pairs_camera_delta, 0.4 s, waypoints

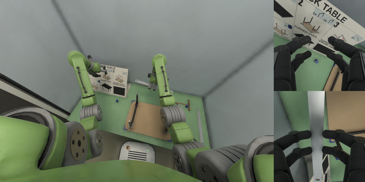R 130 -33 738, 0 55 83, -35 78 -52, 19, tips 18 -21 131, 18 13 131, -18 13 130, -18 -23 129. L -281 -148 734, 15 9 98, 95 -29 -12, 33, tips 19 25 146, 18 -25 147, -18 -25 146, -18 25 146. Base. Camera 833, 0 -55 -83

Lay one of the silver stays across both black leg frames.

R: position x=+1 y=+4 z=-9 rotation rx=+0.6 ry=-0.1 rz=+0.0 grip=-15 thumb thumb_x=+0 thumb_y=+9 thumb_z=-5 index index_x=+0 index_y=-12 index_z=-7 middle middle_x=+0 middle_y=-9 middle_z=-5 ring ring_x=+0 ring_y=+9 ring_z=-5 | L: position x=+1 y=+4 z=-10 rotation rx=+0.5 ry=+0.0 rz=+0.0 grip=+1 thumb thumb_x=+0 thumb_y=+0 thumb_z=+0 index index_x=+0 index_y=+0 index_z=+0 middle middle_x=+0 middle_y=+0 middle_z=+0 ring ring_x=+0 ring_y=-1 ring_z=+0 | base forward=-80 left=-16 turn_left=+0.0
